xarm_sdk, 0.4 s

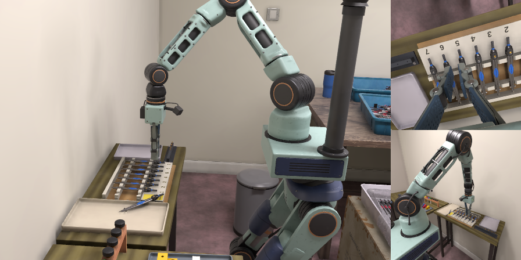R 470 -66 884, 1 0 -100, 2 100 0, 13. Base. Camera 300 1355 1471, 2 -94 -33, -100 -3 4
arm.set_servo_cartesian([469.7, -65.8, 884.4, 180.0, 0.4, 178.9])
arm.set_gripper_position(80)
base.move(0.0, 0.0, 0.0)

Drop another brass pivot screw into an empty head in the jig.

arm.set_servo_cartesian([452.3, -173.9, 883.9, 180.1, 0.3, 178.9])
base.move(0.2, 0.0, 0.0)
